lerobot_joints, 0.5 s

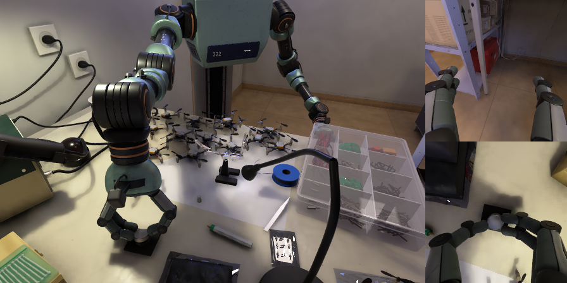R joints 69 21 34 7 -87 91, 721 -472 758, 26 -9 -96, -33 -94 0, 19, tips 0 -21 130, 12 15 131, -12 15 131. L joints -29 32 96 127 -24 -17, 438 297 544, 82 -47 -33, -50 -87 -3, 126, tips 0 75 145, 12 -74 147, -12 -74 147. Torso joints 473. Camera 1019 -450 1134, -78 31 -55, 37 93 -1
{"right_j1.pos": 68.5, "right_j2.pos": 20.8, "right_j3.pos": 33.7, "right_j4.pos": 7.2, "right_j5.pos": -87.3, "right_j6.pos": 91.4, "right_grip.pos": 15, "right_thumb_x.pos": 0.0, "right_thumb_y.pos": -20.8, "right_thumb_z.pos": 129.8, "right_index_x.pos": 11.5, "right_index_y.pos": 15.5, "right_index_z.pos": 130.8, "right_middle_x.pos": -11.5, "right_middle_y.pos": 15.0, "right_middle_z.pos": 131.0, "left_j1.pos": -29.0, "left_j2.pos": 32.2, "left_j3.pos": 96.3, "left_j4.pos": 126.6, "left_j5.pos": -24.4, "left_j6.pos": -17.3, "left_grip.pos": 100, "left_thumb_x.pos": 0.0, "left_thumb_y.pos": 75.2, "left_thumb_z.pos": 145.4, "left_index_x.pos": 11.5, "left_index_y.pos": -74.1, "left_index_z.pos": 146.5, "left_middle_x.pos": -11.5, "left_middle_y.pos": -74.1, "left_middle_z.pos": 146.5, "t1.pos": 473.1}

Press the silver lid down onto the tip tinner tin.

{"right_j1.pos": 68.5, "right_j2.pos": 20.8, "right_j3.pos": 33.7, "right_j4.pos": 7.3, "right_j5.pos": -87.3, "right_j6.pos": 91.4, "right_grip.pos": 23, "right_thumb_x.pos": 0.0, "right_thumb_y.pos": -23.6, "right_thumb_z.pos": 129.9, "right_index_x.pos": 11.5, "right_index_y.pos": 21.8, "right_index_z.pos": 130.9, "right_middle_x.pos": -11.5, "right_middle_y.pos": 21.8, "right_middle_z.pos": 131.1, "left_j1.pos": -29.0, "left_j2.pos": 32.2, "left_j3.pos": 96.3, "left_j4.pos": 126.6, "left_j5.pos": -24.4, "left_j6.pos": -17.3, "left_grip.pos": 100, "left_thumb_x.pos": 0.0, "left_thumb_y.pos": 75.2, "left_thumb_z.pos": 145.4, "left_index_x.pos": 11.5, "left_index_y.pos": -74.1, "left_index_z.pos": 146.5, "left_middle_x.pos": -11.5, "left_middle_y.pos": -74.1, "left_middle_z.pos": 146.5, "t1.pos": 473.2}
